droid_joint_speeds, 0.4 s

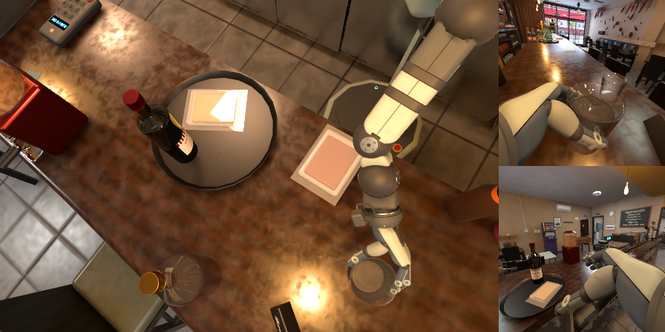R joints 149 45 89 139 65 16 46, 416 -35 313, 41 74 -53, 91 -30 29, 81, tips 13 -10 103, 18 89 104, 3 90 105, -11 90 102. L joints 142 29 -29 89 42 6 98, 421 714 106, 57 57 -59, 71 -70 1, 74, tips 12 10 103, 17 -78 107, 3 -75 105, -10 -78 102. Torso joints 845. Camera 563 659 767, 9 -32 -94, -98 16 -14

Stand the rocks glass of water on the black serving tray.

[0.00, 0.00, 0.00, 0.00, 0.00, 0.00, 0.00, 0.00, 0.000, 0.000, 0.000, 0.000, 0.000, 0.000, 0.000, 0.000, 0.000, 0.000, 0.000, 0.000, 0.01, -0.01, 0.00, 0.01, 0.01, 0.00, 0.00, 0.27, -0.001, 0.002, 0.000, 0.000, 0.000, 0.000, 0.000, 0.000, 0.000, 0.000, 0.000, 0.000, 0.000]
